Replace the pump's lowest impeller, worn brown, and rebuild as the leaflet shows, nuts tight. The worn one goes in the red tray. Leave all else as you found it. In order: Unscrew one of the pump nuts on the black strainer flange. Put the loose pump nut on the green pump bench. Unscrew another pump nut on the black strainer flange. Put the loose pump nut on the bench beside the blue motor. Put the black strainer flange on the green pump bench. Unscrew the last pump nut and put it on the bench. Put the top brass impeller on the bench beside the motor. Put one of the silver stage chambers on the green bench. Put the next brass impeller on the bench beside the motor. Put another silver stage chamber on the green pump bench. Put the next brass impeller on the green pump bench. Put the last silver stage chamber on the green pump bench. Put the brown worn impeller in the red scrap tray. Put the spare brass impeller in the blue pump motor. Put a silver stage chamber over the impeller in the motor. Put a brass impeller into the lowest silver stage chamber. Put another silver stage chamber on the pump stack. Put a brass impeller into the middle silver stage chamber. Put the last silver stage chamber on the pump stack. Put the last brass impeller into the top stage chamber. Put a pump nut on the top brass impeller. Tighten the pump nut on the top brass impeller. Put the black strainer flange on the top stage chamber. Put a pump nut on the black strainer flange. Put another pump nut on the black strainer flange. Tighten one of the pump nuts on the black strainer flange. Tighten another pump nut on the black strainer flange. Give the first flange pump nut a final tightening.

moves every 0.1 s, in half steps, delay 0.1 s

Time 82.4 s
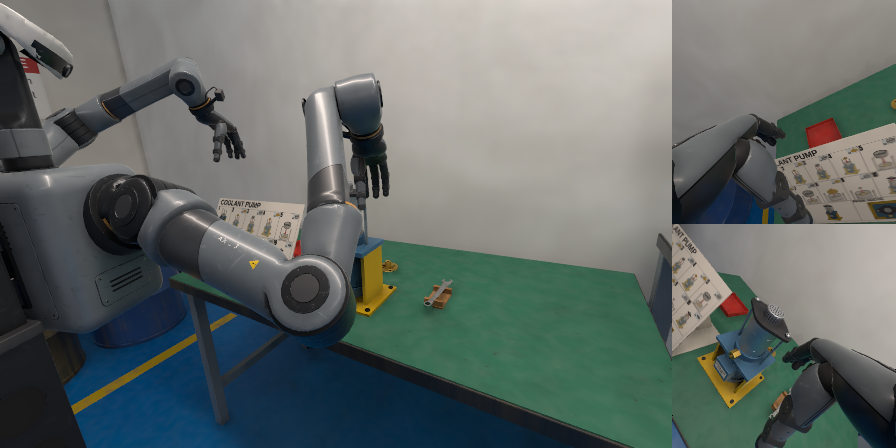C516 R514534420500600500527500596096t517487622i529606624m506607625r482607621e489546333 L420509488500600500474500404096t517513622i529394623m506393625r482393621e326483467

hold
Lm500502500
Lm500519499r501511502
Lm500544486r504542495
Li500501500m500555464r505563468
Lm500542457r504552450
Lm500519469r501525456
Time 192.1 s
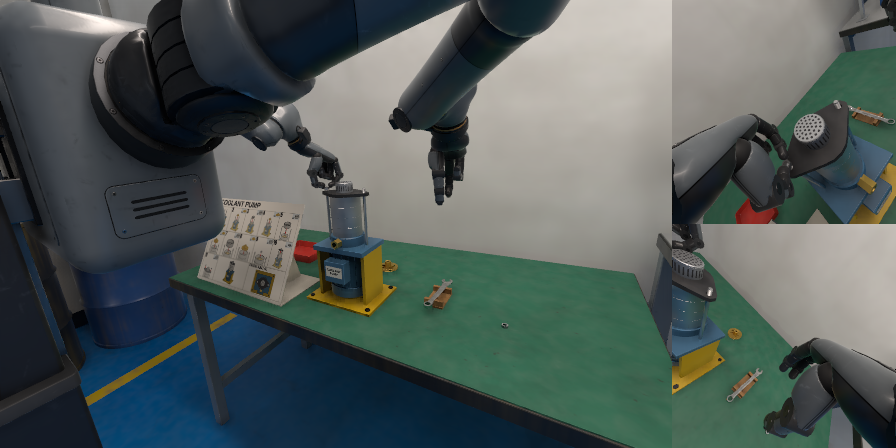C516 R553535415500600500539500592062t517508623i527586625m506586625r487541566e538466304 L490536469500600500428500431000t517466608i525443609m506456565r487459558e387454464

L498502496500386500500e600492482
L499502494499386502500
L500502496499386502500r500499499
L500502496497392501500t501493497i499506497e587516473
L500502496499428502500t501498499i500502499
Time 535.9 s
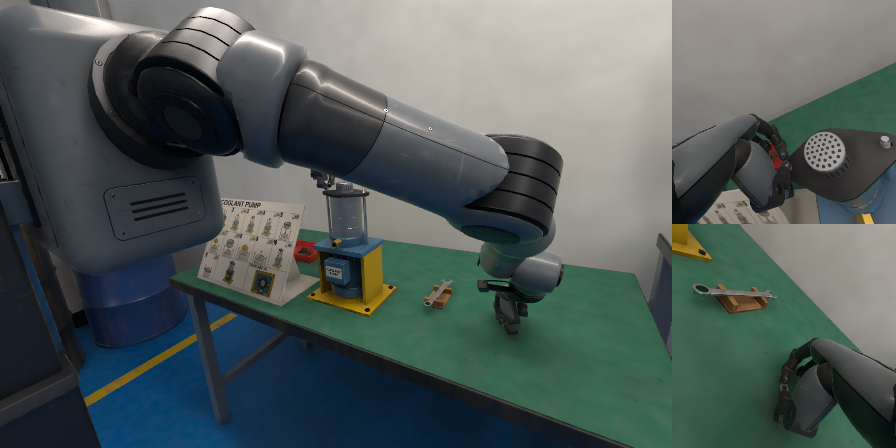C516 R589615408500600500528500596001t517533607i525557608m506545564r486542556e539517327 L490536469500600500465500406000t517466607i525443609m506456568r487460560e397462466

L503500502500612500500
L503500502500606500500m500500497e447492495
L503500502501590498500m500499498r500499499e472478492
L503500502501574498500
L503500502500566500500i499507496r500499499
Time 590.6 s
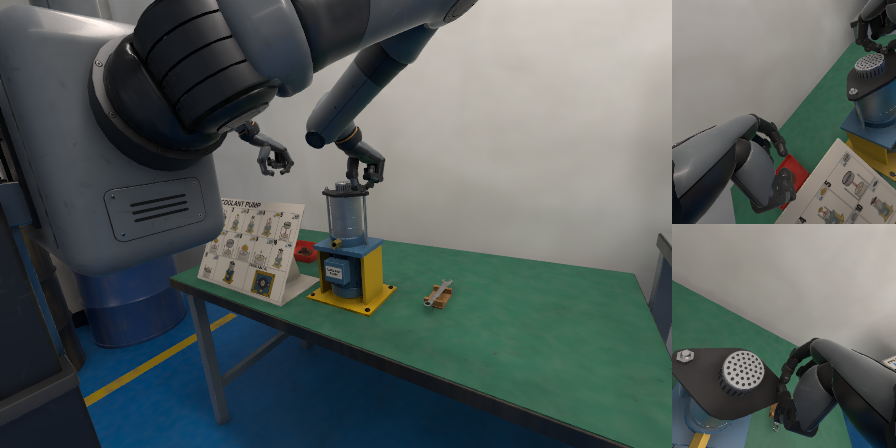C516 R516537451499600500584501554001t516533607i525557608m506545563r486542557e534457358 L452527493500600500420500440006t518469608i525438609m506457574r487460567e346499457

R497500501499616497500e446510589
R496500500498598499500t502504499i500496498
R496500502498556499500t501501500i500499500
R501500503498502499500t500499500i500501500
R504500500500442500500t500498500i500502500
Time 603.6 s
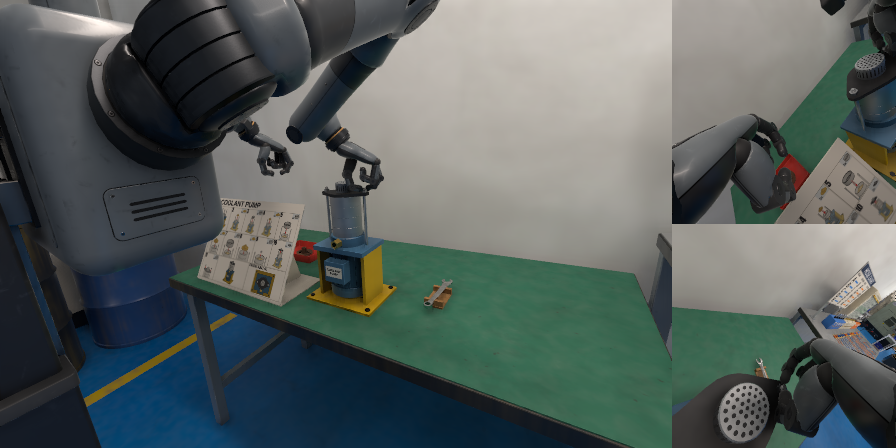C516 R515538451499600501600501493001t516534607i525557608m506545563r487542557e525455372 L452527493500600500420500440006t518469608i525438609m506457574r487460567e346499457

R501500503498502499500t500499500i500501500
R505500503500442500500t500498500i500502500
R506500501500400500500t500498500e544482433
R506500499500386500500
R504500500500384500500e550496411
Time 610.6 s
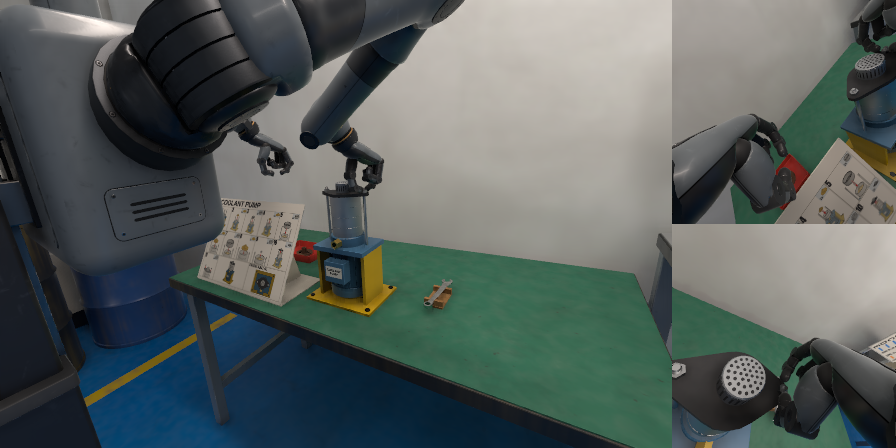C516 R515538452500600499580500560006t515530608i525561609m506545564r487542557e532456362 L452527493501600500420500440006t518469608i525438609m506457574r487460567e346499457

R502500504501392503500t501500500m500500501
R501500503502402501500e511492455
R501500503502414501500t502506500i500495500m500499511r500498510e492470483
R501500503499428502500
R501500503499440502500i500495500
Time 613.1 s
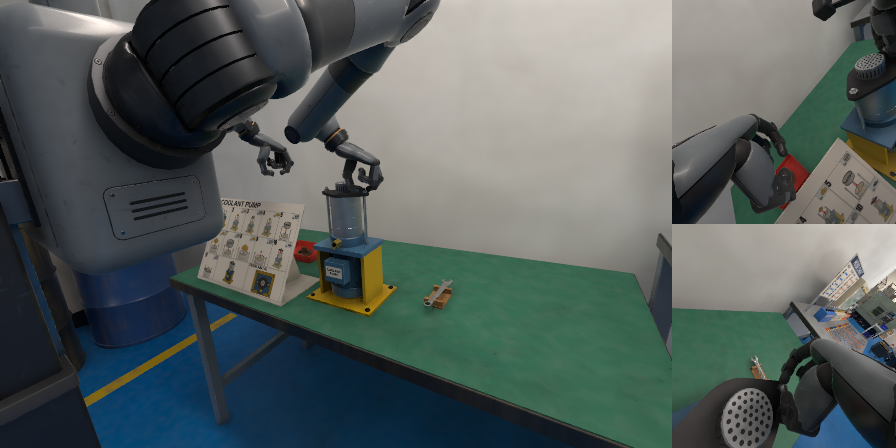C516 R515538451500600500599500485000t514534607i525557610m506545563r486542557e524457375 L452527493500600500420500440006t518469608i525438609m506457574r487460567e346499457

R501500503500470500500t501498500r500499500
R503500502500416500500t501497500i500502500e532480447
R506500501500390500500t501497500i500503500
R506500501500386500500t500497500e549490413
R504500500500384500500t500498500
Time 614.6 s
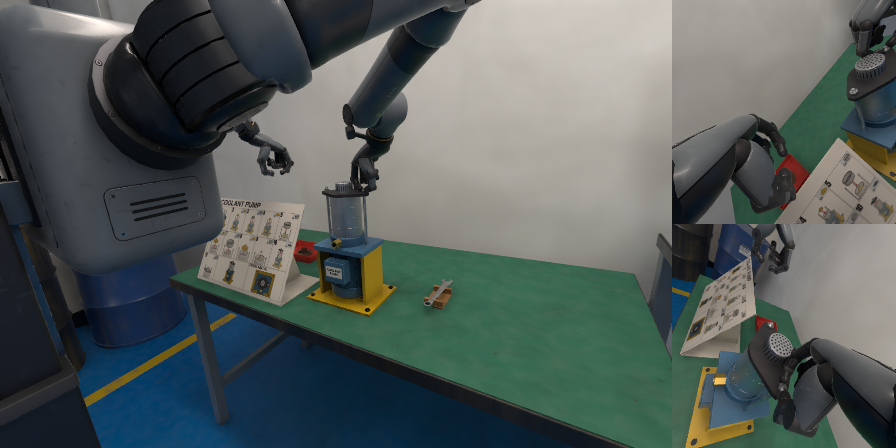C516 R516538453500600500465499594002t517533607i525558609m506544573r487541566e537456349 L452527493500600500420500440006t518469608i525438609m506457574r487460567e346499457

Rt502516492i499485491m500500497r500500497
R497500498t504516492i499485490m500500497r500500497
R497502498t504517492i499483490m500500497
R497504498499502497500i499483489m500500497r500500497
R497504498501506498500m500500497
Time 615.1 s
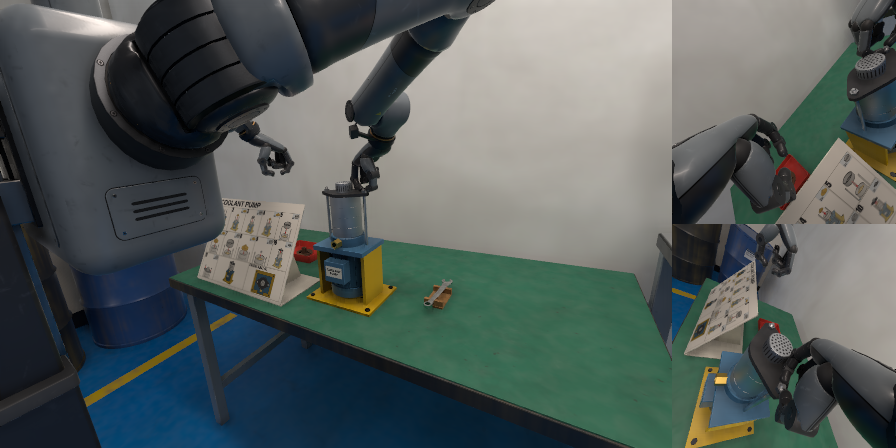C516 R516538453499600500463500593000t515534607i525557609m506544569r487541561e538457348 L452527493500600500420500440006t518469608i525438609m506457574r487460567e346499457

hold
Rt505518491m500500497r500501497
R498506499498500499500
hold
Rm500501499r500501499
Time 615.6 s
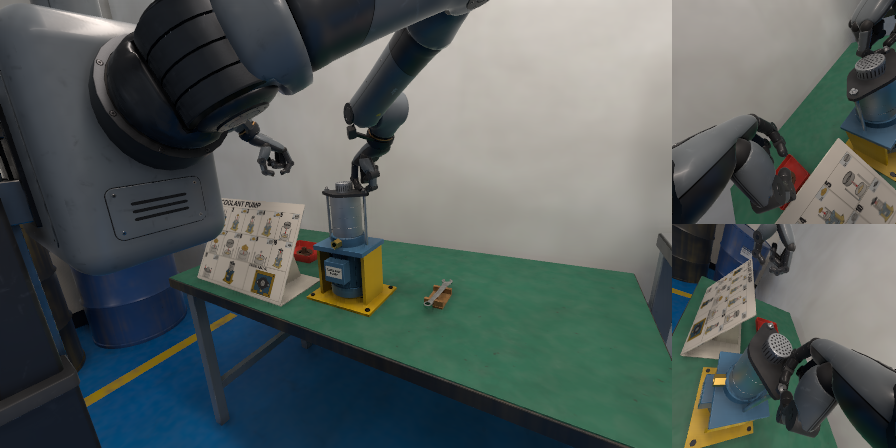C516 R516538453500600501466499594000t514534607i525557609m506544564r487542557e538456348 L452527493500600500420500440006t518469608i525438609m506457574r487460567e346499457

hold
hold
R499506497498516499500
R499506497498532499500
R500504500500538500500
R501504498500540500500
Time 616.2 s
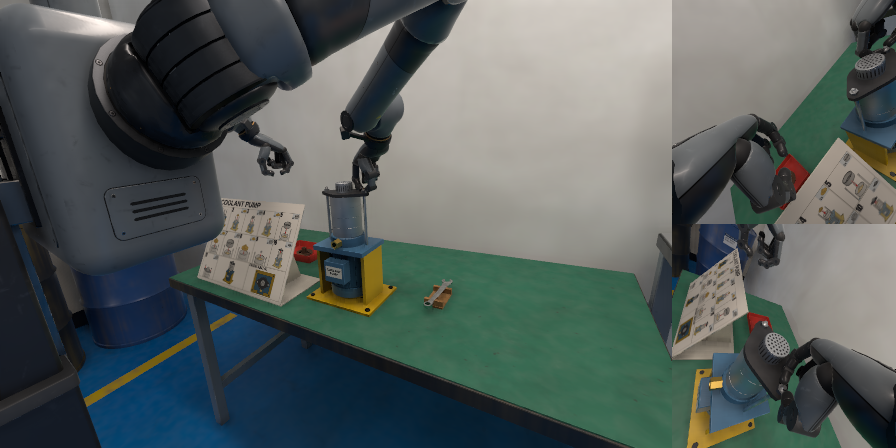C516 R516538453500600500480500598000t513534607i525556609m506545564r486542557e537454349 L452527493500600500420500440006t518469608i525438609m506457574r487460567e346499457

R501504498500540500500t509517490
R501504498501538498500
R499504497501538498500
R495502497500538500500t507514492i499487491
R493502493500538500500t505510496i499486491
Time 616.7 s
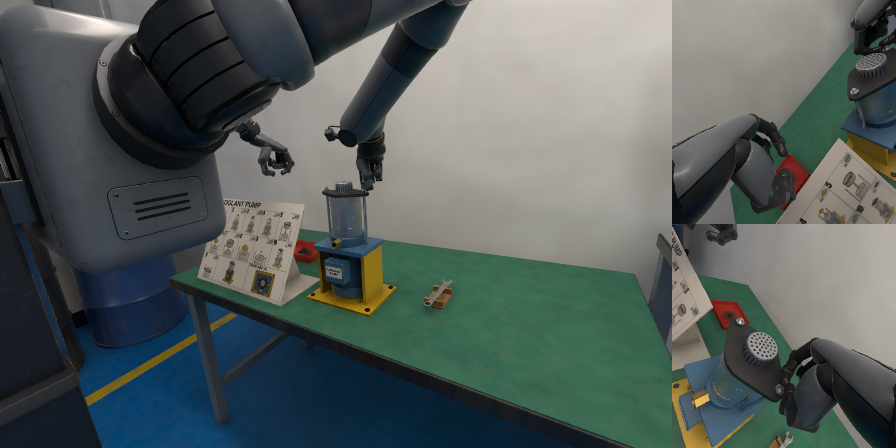C516 R517538454500600500516500599000t515543603i524552606m506545564r486542557e537454348 L453527493500600500420500440006t518469608i525438609m506457574r487460567e346499457

R491502492503536499500i499487492
R491502492503522499500t505510496i499486492
R493504493500508500500t505510495i499485491
R491504495
Rt506510494i499484490
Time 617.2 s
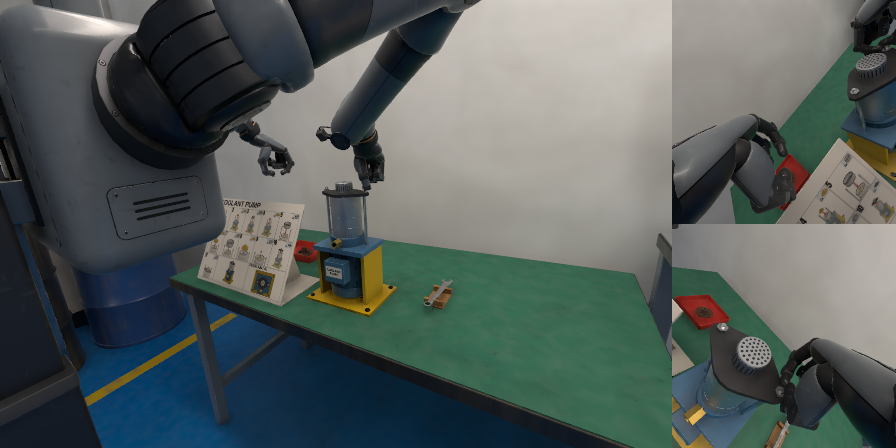C516 R517538453500600500536500593000t515545604i524551607m506545564r486542557e537455350 L452527493500600500420500440006t518469608i525438609m506457574r487460567e346499457

R498498496
Rt506510494
Rt506511494i499485490
Ri499485490
R499498497
Rt506511493i499484489
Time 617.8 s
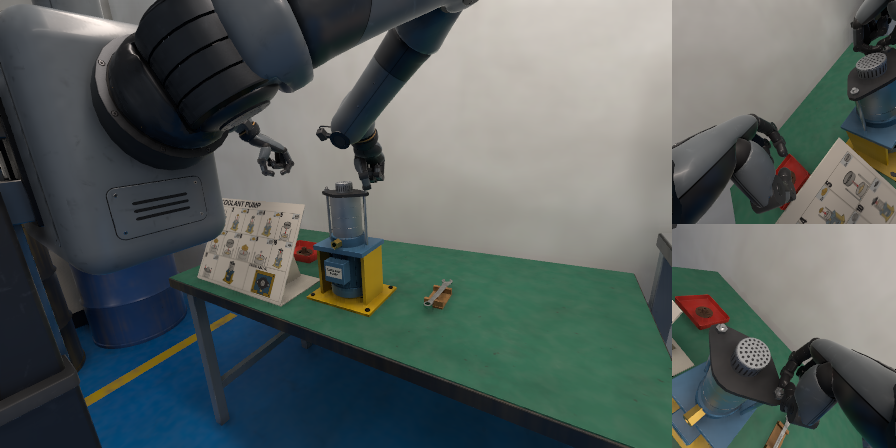C516 R517538454500600500536500593000t514546604i524550608m506545564r486542557e537455350 L452527493500600500420500440006t518469608i525438609m506457574r487460567e346499457

Rt506512493
Rt505512493
Rt505511492i499486488
R495502492t504507495i499489491m500500501r500500501
R492504490t502496499i500500497m500499505r500499505
R490506489t502485503i501512501m500499509r500497507
R492504490t501482503i501515502m500501507r500499506
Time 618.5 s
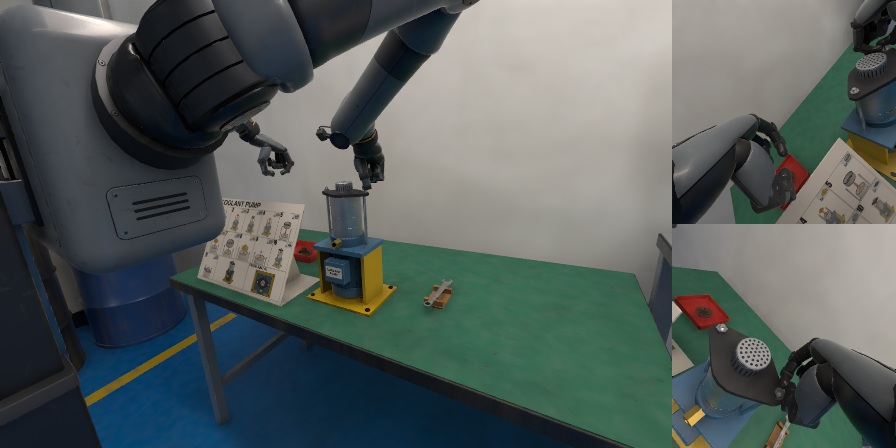C516 R517538454500600500536500593000t514546604i524550607m506544565r487542558e537455350 L452527493500600500420500440006t518469608i525438609m506457574r487460567e346499457

Rt502482505m500500506r500499505
Rt501484505i500506501r500500504
Rt504492503i500501500
Rt502500501i500499501m500500501 L496500502
Rt501501500 L499500502
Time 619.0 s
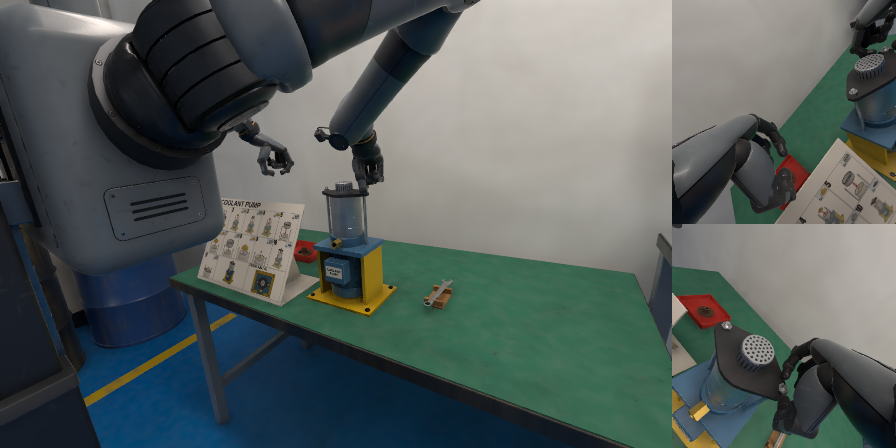C516 R516538452500600500536500593011t516526607i526564609m506544574r487540567e537455350 L452527493500600500420500440006t518469608i525438609m506457574r487460567e346499457

Rt500502500i500501500
Rt501507497i500493496m500500499r500500498 L503500499
Rt502512495i499488494m500500497r500500497 L503500499
Rt502514495i499487494
Rt502511496i499492497m500500497r500500497
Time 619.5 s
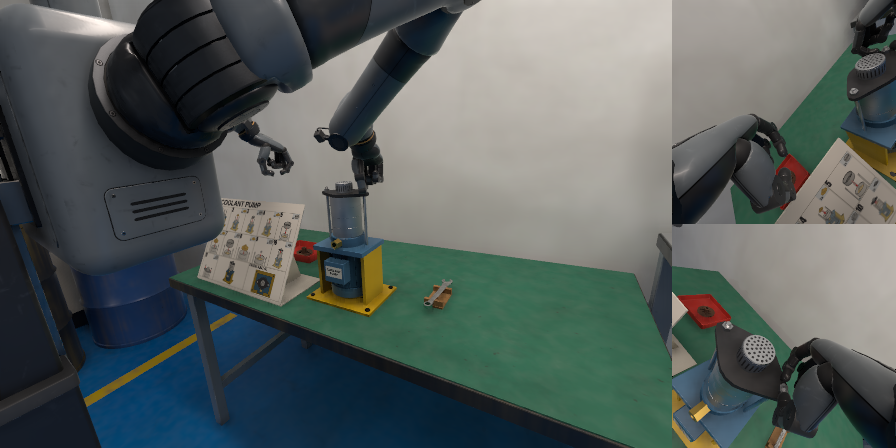C516 R516538452500600500536500593003t517531606i525557606m506544574r487540565e537455350 L452527493500600500420500440006t518469608i525438609m506457574r487460567e346499457

Rt502507498i500496499m500500497r500500497
Rt501502499i500500501m500500497r500500497
Rt501500500i500501501m500500497r500500497
Rm500500497r500500497
R501502503500478500500t500499500i500502500r500501499
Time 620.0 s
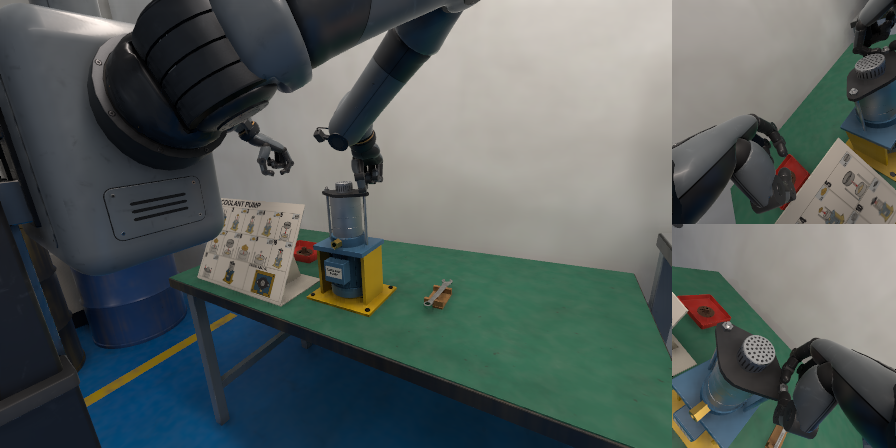C516 R516538452500600500536500593003t517531607i525557607m506544569r487540561e537455350 L452527493500600500420500440006t518469608i525438609m506457574r487460567e346499457

R501502503498442499500i500502501m500500501r500501501
R501502503497426501500m500500503r500500503e489472495
R501502503499434502500t500501501i500503501m500500507r500500506
R501502503500444500500i500504501r500500506
R499500502500454500500t500504501i500497501m500500505r500500504
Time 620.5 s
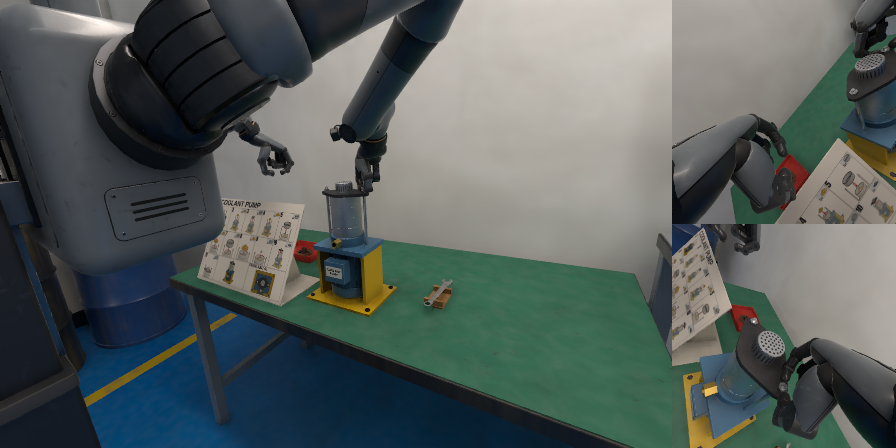C516 R516538453500600499491501600005t517530607i525559608m506544570r487541562e535452349 L452527493500600500420500440006t518469608i525438609m506457574r487460567e346499457

R499500502502474501500t500500501m500500502
R500502500
Ri500495500
Rt500505498i499496498m500500499
Rt501512495i499490494m500500497r500500497
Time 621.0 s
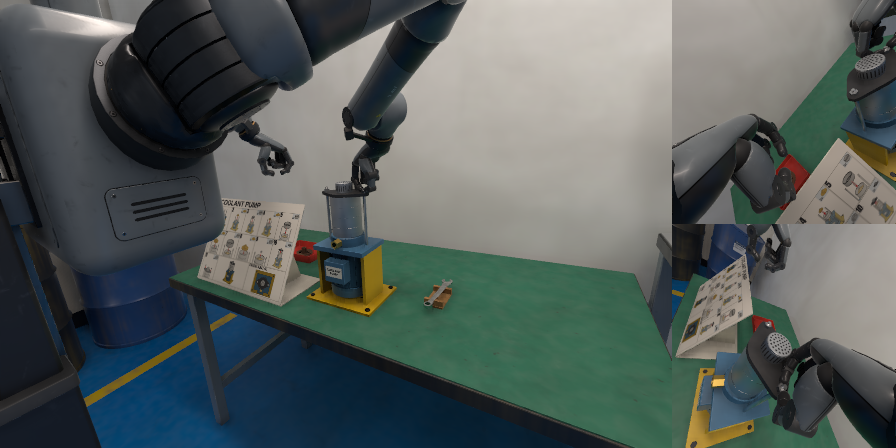C516 R516538453500600501470499596002t517531608i525557609m506544575r487541566e536453349 L452527493500600500420500440006t518469608i525438609m506457574r487460567e346499457

Rt503519491i499486490
Ri499485489m500500497r500500497
Rt503519491i499484489m500500497r500500497
Rm500500497r500500497
Rm500500497r500500497
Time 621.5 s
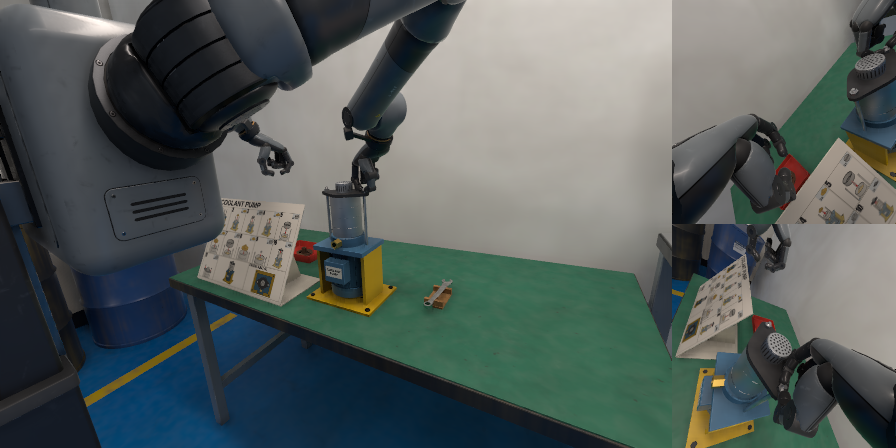C516 R516538453500600501470499596001t517532607i525556609m506544571r487541563e536453349 L452527493500600500420500440006t518469608i525438609m506457574r487460567e346499457

Rm500500497r500500497 L500500500
hold
Rm500500497r500501497
hold
hold
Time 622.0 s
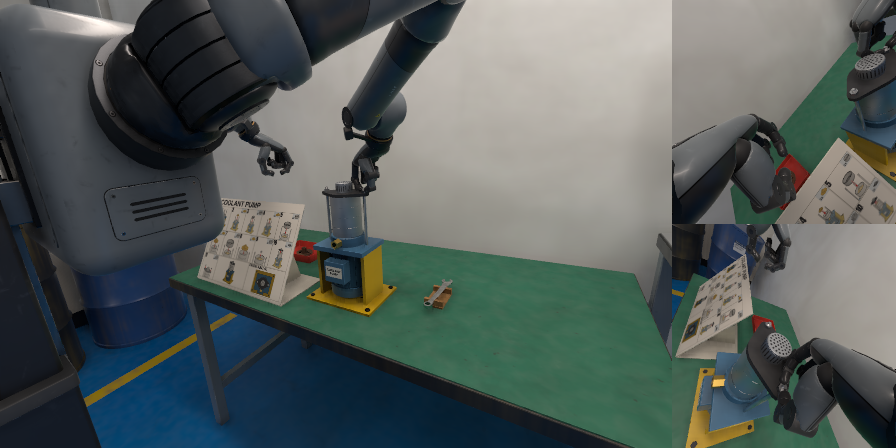C516 R516538453500600501471499596001t517533608i525556609m506544567r487541558e536453349 L452527493500600500420500440006t518469608i525438609m506457574r487460567e346499457

Rm500501498r500501499
hold
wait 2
R503504499498518499500
R504504498498534499500
R504504498500538500500
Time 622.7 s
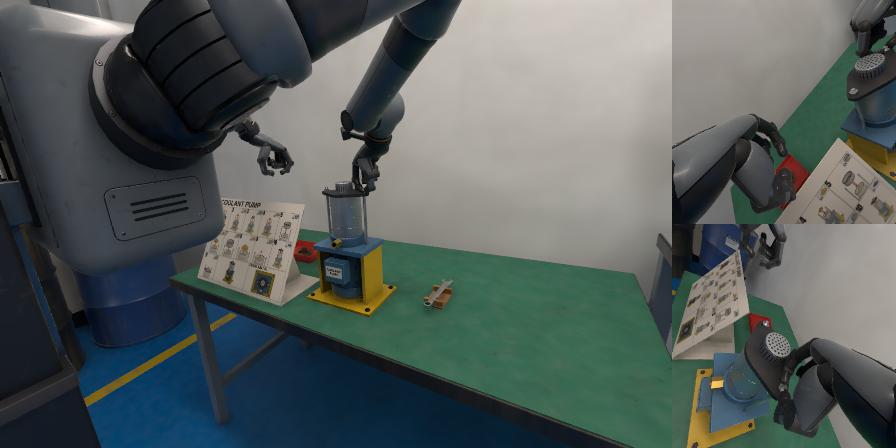C516 R515538453500600500479500598001t516533608i525556609m506545564r486542556e536452349 L452527493500600500420500440006t518469608i525438609m506457574r487460567e346499457

R504504498500540500500
R504504498500540500500
R504502498501538498500
R503502499503524499500
hold
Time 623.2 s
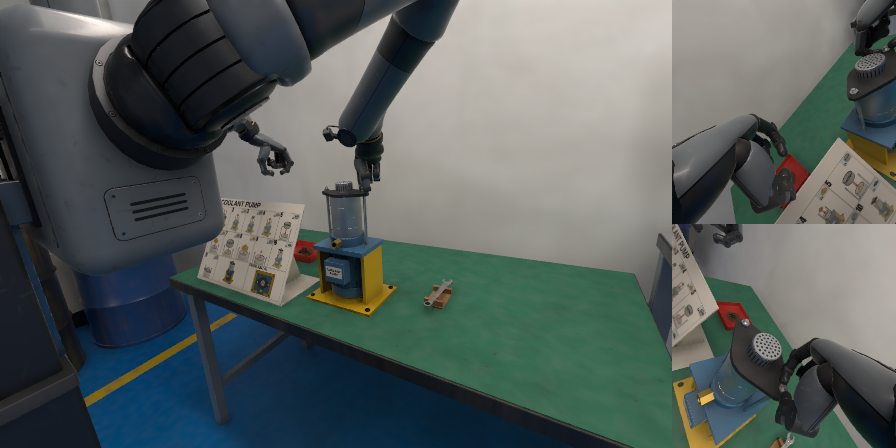C516 R515538453500600500512500599001t515533608i525556609m506545564r486542556e535451349 L452527493500600500420500440006t518469608i525438609m506457574r487460567e346499457

R503502499500502500500t507519490i499483488
hold
hold
hold
R503504499500518500500
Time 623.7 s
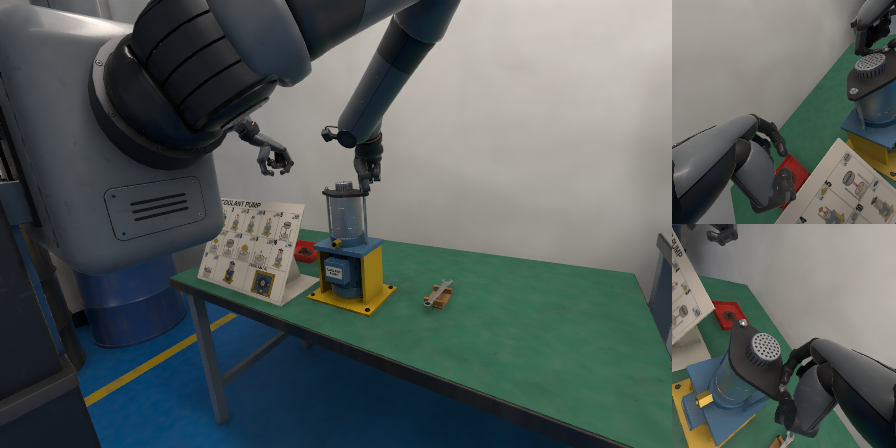C516 R515538453500600500514500599001t515533608i525556609m506545564r486542556e536452349 L452527493500600500420500440006t518469608i525438609m506457574r487460567e346499457

R503504499500534500500
R501504498500538500500
R501504498500540500500
R501504498500540500500
R501502498500536500500
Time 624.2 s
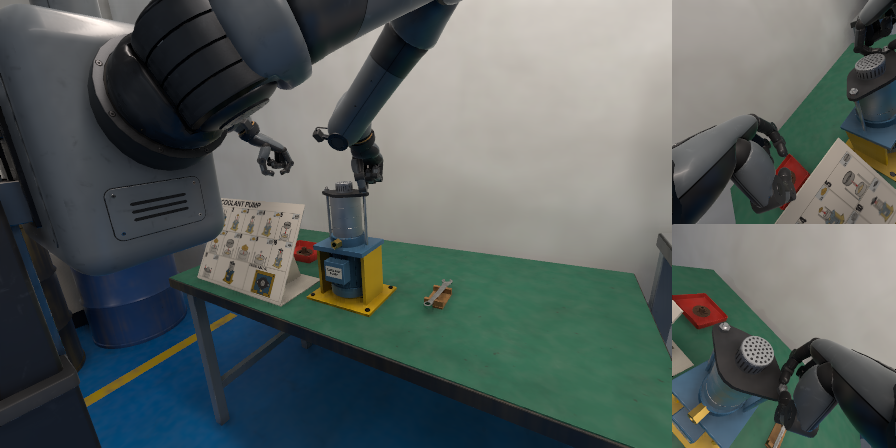C516 R516538452500600500542500591001t516533608i525556609m506545564r486542556e535453351 L452527493500600500420500440006t518469608i525438609m506457574r487460567e346499457

R501502498500524500500
hold
hold
R500502500500504500500
R500502500500516500500e493494512
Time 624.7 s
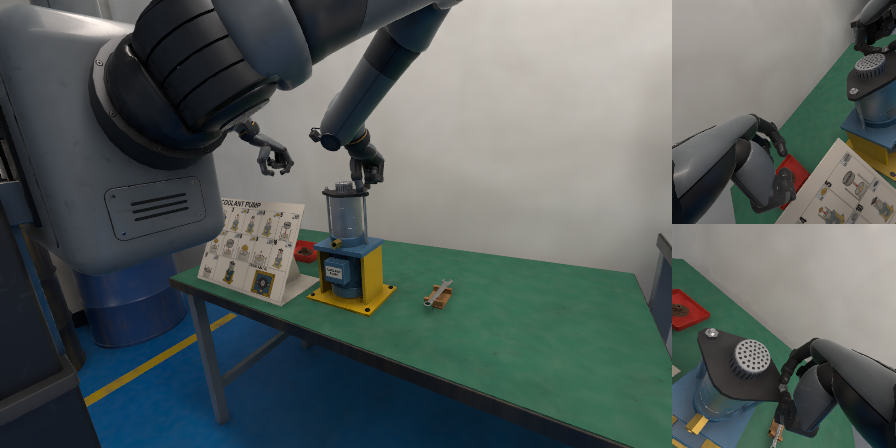C516 R516538452500600500555500584001t516533608i525556609m506545564r486542556e535453353 L452527493500600500420500440006t518469608i525438609m506457574r487460567e346499457

R501502498500530500500
R501502498500538500500
R501502498501540498500
R501502498501540498500
R499502497500538500500e484496530
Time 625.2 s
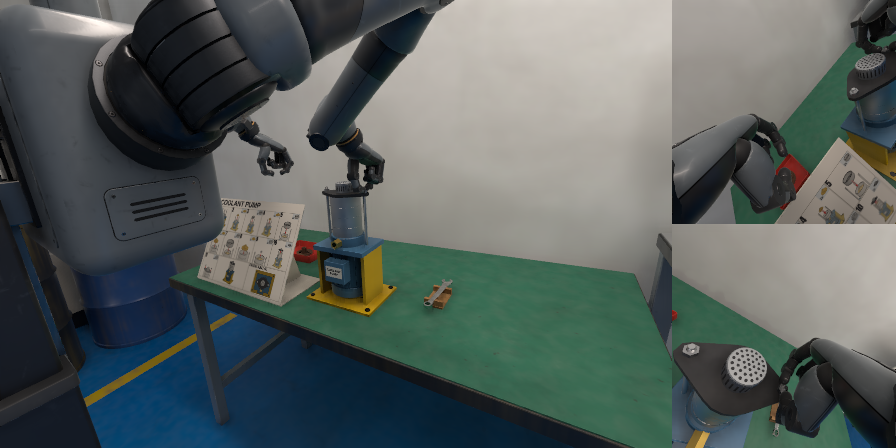C516 R516538452500600500576500565001t514533608i525556610m506545564r486542556e532452358 L452527493500600500420500440006t518469608i525438609m506457574r487460567e346499457

R501502498500524500500
hold
hold
hold
hold
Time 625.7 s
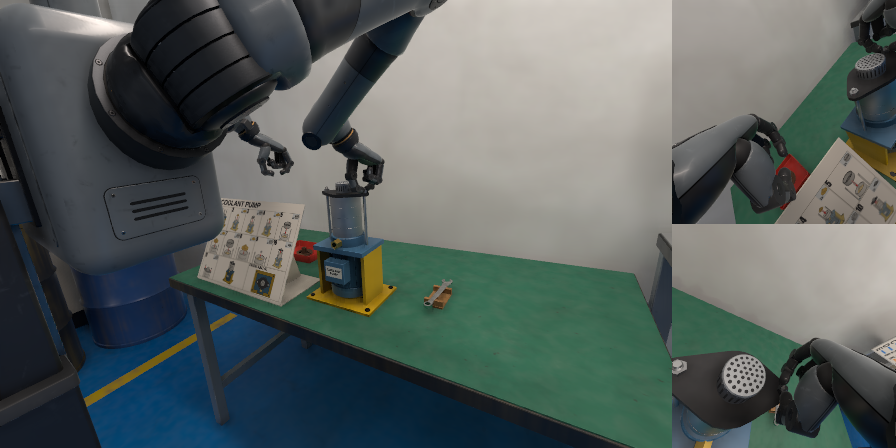C516 R515538452500600500585500553001t514533608i525556610m506545564r486542556e530452362 L452527493500600500420500440006t518469608i525438609m506457574r487460567e346499457

hold
Rt509519490i499482487
hold
R500502500500510500500
R498502499500526500500
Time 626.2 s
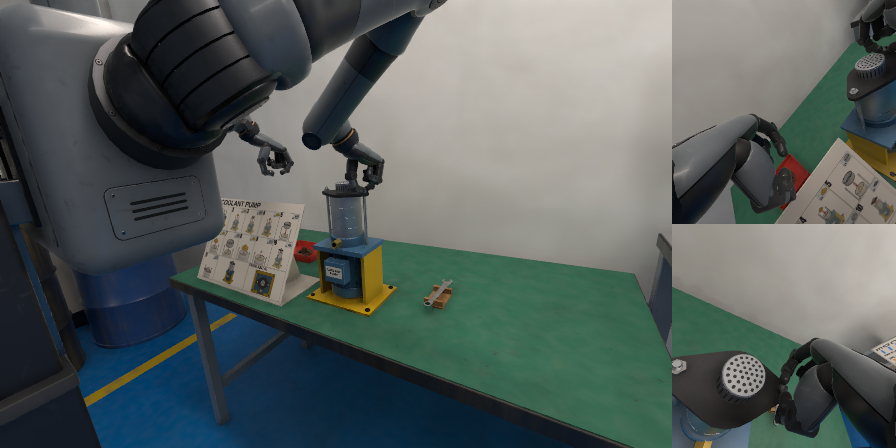C516 R516538452500600500585500553001t515533608i525556610m506545564r486542556e530452362 L452527493500600500420500440006t518469608i525438609m506457574r487460567e346499457

R498502499500528500500
R498502499500522500500
R498502499500516500500
R498502499500514500500
R498502499501512498500
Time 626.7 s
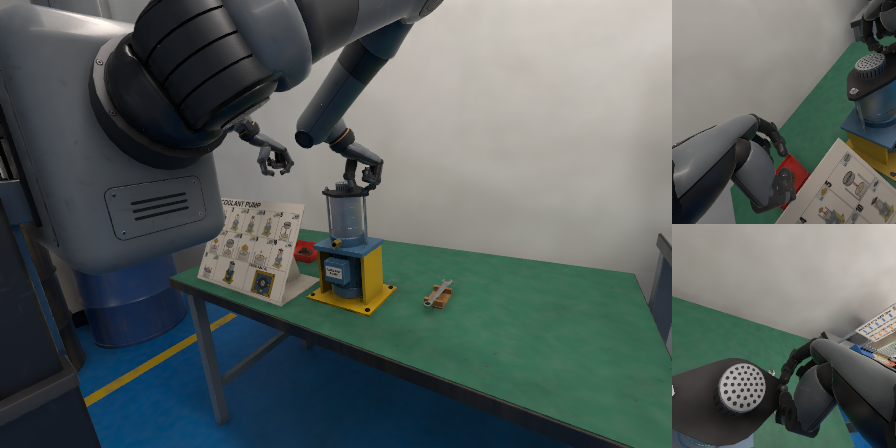C516 R515538452500600500594500535001t515533608i525556610m506545564r486542556e528452366 L452527493500600500420500440006t518469608i525438609m506457574r487460567e346499457

R500500500500496500500
hold
hold
hold
hold
